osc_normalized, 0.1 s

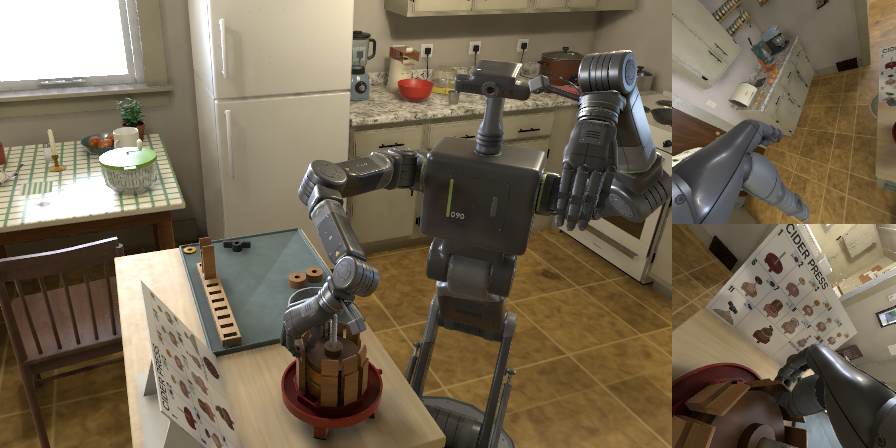R 591 -241 175, -20 -14 -97, 60 -80 0, 3, tips 14 37 124, 23 55 125, 7 55 125, -10 43 56, -22 42 51. L 531 215 590, 0 0 -100, -100 0 0, 96, tips 15 12 123, 21 -106 124, 4 -106 125, -13 -107 122, -28 -104 102. Base. Camera 1484 210 999, -82 -35 -46, -40 91 3

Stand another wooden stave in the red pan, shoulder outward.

[0.003, 0.001, -0.003, 0.000, 0.000, 0.000, 1.00, -0.005, -0.057, 0.029, 0.000, 0.028, 0.010, 0.001, 0.029, 0.016, 0.000, 0.000, 0.000, 0.000, 0.000, 0.000, 0.000, 0.002, 0.000, 0.000, 0.000, 0.000, -1.00, 0.000, 0.000, 0.000, 0.000, 0.000, 0.000, 0.000, 0.000, 0.000, 0.000, 0.000, 0.000, 0.000, 0.000, 0.000, 0.000, 0.000, 0.000]
